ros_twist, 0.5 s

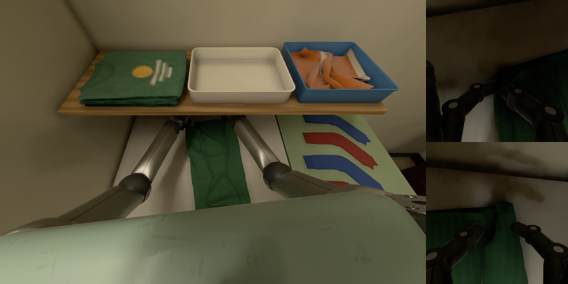R 713 -159 800, 49 -7 -87, 4 -99 10, 33, tips 0 -26 145, 23 101 130, 0 25 147, -23 100 131. L 709 92 777, 49 -2 -87, -27 -95 -13, 0, tips 0 11 144, 23 -84 143, 0 -6 146, -23 -86 142. Base. Head -6 59. Camera 123 -8 1510, 51 -6 -86, -11 -99 0

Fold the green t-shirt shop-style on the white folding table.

right_twist: {linear: {x: -0.054, y: 0.004, z: -0.012}, angular: {x: 0.06, y: 0.03, z: 0.00}}
right_gripper: {position: 0.040}
right_thumb: {thumb_x: 0.000, thumb_y: 0.002, thumb_z: 0.000}
right_index: {index_x: 0.000, index_y: 0.000, index_z: 0.000}
right_middle: {middle_x: 0.000, middle_y: -0.004, middle_z: -0.003}
right_ring: {ring_x: 0.000, ring_y: 0.000, ring_z: 0.000}
left_twist: {linear: {x: 0.000, y: 0.000, z: 0.000}, angular: {x: 0.00, y: 0.00, z: 0.00}}
left_gripper: {position: 0.000}
left_thumb: {thumb_x: 0.000, thumb_y: 0.000, thumb_z: 0.000}
left_index: {index_x: 0.000, index_y: 0.000, index_z: 0.000}
left_middle: {middle_x: 0.000, middle_y: 0.000, middle_z: 0.000}
left_ring: {ring_x: 0.000, ring_y: 0.000, ring_z: 0.000}
cmd_vel: {linear: {x: 0.000, y: 0.000}, angular: {z: 0.000}}
head: {pan: 0.00, tilt: 0.00}
